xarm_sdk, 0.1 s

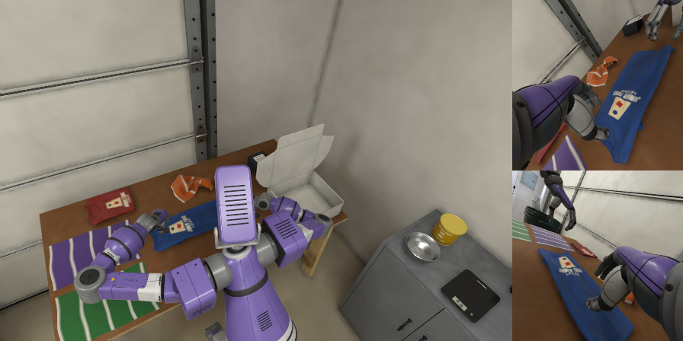R 464 -150 121, 27 43 -86, 66 57 49, 50, tips 15 14 124, 21 79 125, 4 79 126, -13 80 122. L 493 165 163, 9 -5 -99, -82 56 -10, 50, tips 15 -14 124, 21 -79 125, 4 -79 125, -13 -80 122. Base. Camera -402 301 1390, 58 -41 -70, -51 -86 8
right.set_servo_cartesian([463.6, -149.6, 120.5, 150.6, -7.3, 135.1])
right.set_gripper_position(441)
right.move_thumb(15.1, 14.2, 124.3)
right.move_index(20.8, 79.2, 125.3)
right.move_middle(3.9, 78.9, 125.6)
right.move_ring(-12.8, 80.0, 121.7)
left.set_servo_cartesian([493.0, 165.1, 162.6, -174.2, 0.3, -124.4])
left.set_gripper_position(440)
left.move_thumb(15.4, -14.4, 124.2)
left.move_index(21.3, -78.9, 125.3)
left.move_middle(3.9, -79.2, 125.4)
left.move_ring(-12.6, -79.7, 121.7)
base.move(0.0, 0.0, 0.0)

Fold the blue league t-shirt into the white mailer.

right.set_servo_cartesian([469.9, -120.4, 111.3, 152.4, -8.4, 140.9])
right.set_gripper_position(444)
right.move_thumb(15.1, 14.0, 124.3)
right.move_index(20.7, 78.6, 125.3)
right.move_middle(4.0, 78.4, 125.6)
right.move_ring(-12.8, 80.2, 121.7)
left.set_servo_cartesian([493.1, 165.2, 162.0, -174.2, 0.3, -124.5])
left.set_gripper_position(443)
left.move_thumb(15.5, -14.1, 124.2)
left.move_index(21.3, -79.1, 125.3)
left.move_middle(3.9, -79.2, 125.3)
left.move_ring(-12.6, -79.4, 121.8)
base.move(-0.1, -0.1, 0.0)
